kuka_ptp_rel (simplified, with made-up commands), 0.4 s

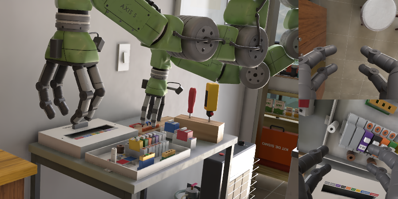R joints -32 -8 47 69 133 129 53, 449 30 954, 8 3 -100, -39 92 0, 64, tips 18 -40 146, 18 40 146, -18 40 146, -18 -40 146. L joints 74 1 81 35 108 162 40, 207 643 1125, 0 0 -100, -99 -11 0, 39, tips 18 28 146, 18 -27 146, -18 -27 146, -18 28 147. Torso joints 837. Base. Camera -324 1145 1313, 57 -80 -21, -80 -59 8

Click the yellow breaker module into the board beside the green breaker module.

R: PTP_REL {A1 -5.97, A2 5.31, A3 -0.97, A4 -6.42, A5 4.54, A6 -3.72, A7 -21.52}
R: GRIP(64.7)
L: PTP_REL {A1 -0.01, A2 -0.05, A3 0.06, A4 0.01, A5 -0.02, A6 0.01, A7 -0.01}
L: GRIP(38.4)
